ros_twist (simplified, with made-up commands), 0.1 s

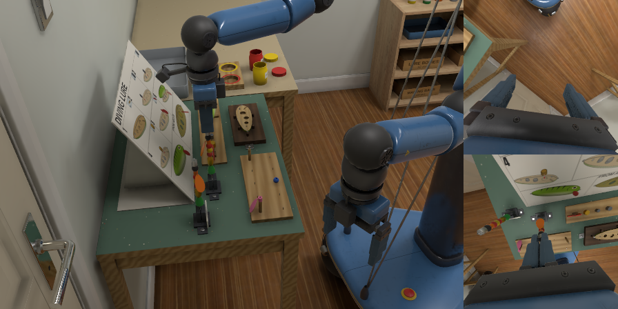R 664 7 199, 2 1 -100, -17 -99 -1, 6. L 474 376 134, 0 0 -100, -42 91 0, 94. Camera 814 897 814, -18 -77 -62, -96 26 -5

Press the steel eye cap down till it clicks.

right_twist: {linear: {x: 0.001, y: 0.000, z: 0.059}, angular: {x: 0.00, y: 0.00, z: 0.00}}
right_gripper: {position: 0.008}
left_twist: {linear: {x: 0.000, y: 0.000, z: 0.000}, angular: {x: 0.00, y: 0.00, z: 0.00}}
left_gripper: {position: 0.094}
